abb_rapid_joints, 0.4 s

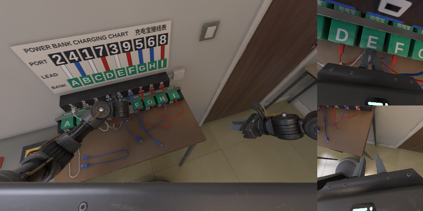R joints 60 77 -99 121 -21 -17 71, 421 -350 163, 43 40 -81, 68 -73 0, 27. L joints 25 20 -39 91 -45 -79 101, 548 196 56, 44 14 -88, 31 -95 1, 11. Torso joints 937. Base. Head 0 56. Camera 122 0 771, 56 0 -83, 0 -100 0
T_ROB_R: MoveAbsJ [59.7,77.0,-98.9,121.3,-21.2,-16.9,70.8], vmax, fine, tool0;
T_ROB_R: g_MoveTo 27.3;
T_ROB_L: MoveAbsJ [24.6,19.7,-39.2,91.4,-45.2,-79.2,101.4], vmax, fine, tool0;
T_ROB_L: g_MoveTo 10.7;
Set_torso [936.9];
Set_base [0.0,0.0,0.0];
Set_head [0.1,56.0];

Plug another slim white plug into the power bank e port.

T_ROB_L: MoveAbsJ [24.0,18.9,-37.5,91.5,-46.5,-80.1,101.0], vmax, fine, tool0;
T_ROB_L: g_MoveTo 25.7;
Set_base [-0.3,0.0,0.0];
